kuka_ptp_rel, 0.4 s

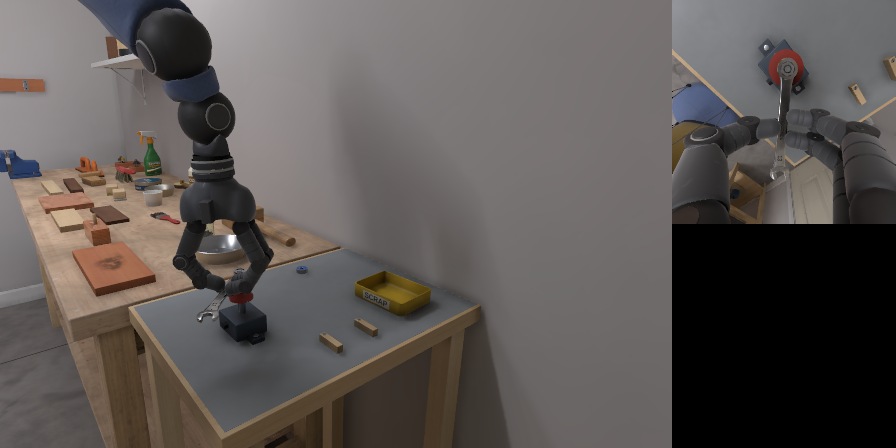R joints 137 -8 119 133 42 20 -135, 473 -551 111, 1 -5 -100, 21 -98 5, 5, tips 0 -16 159, 15 12 161, -15 12 161. Torso joints 612. Base. Camera -61 -886 405, 92 27 -29, 29 -96 1

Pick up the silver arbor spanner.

PTP_REL {A1 0.38, A2 -0.53, A3 0.65, A4 0.68, A5 -0.99, A6 -0.84, A7 4.08}
GRIP(0.4)
SET_thumb({thumb_x 0.0, thumb_y -16.5, thumb_z 10.5})
SET_index({index_x 0.0, index_y 14.2, index_z 8.5})
SET_middle({middle_x 0.0, middle_y 14.6, middle_z 9.1})
